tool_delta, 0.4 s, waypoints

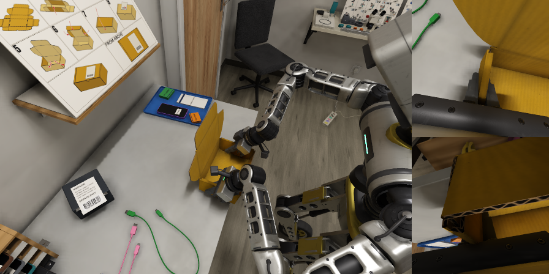R 131 736 577, -53 82 21, -37 -1 -93, 9. L 49 728 384, -54 82 21, 38 1 93, 9. Base. Camera 770, 3 75 66, 100 -5 0

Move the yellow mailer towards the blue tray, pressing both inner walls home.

R458454505499500497491 L537548500500499496492 B500500500
